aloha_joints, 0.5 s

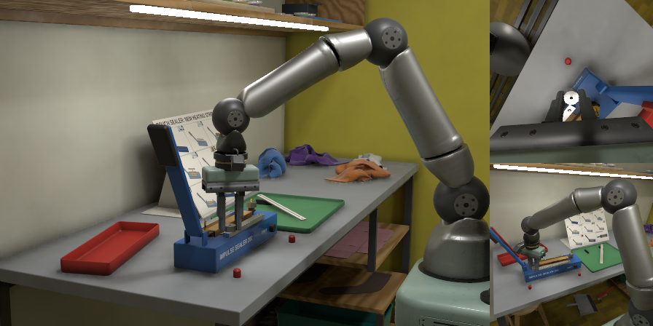R joints -18 23 19 99 -9 59 -90, 465 273 99, 1 0 -100, 77 64 1, 23. Torso joints 388. Camera -116 1472 452, 41 -90 -17, -91 -42 1
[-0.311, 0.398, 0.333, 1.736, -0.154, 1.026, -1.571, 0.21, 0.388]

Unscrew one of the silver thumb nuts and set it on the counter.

[-0.383, 0.388, 0.266, 1.846, -0.125, 0.921, -1.194, 0.00, 0.388]
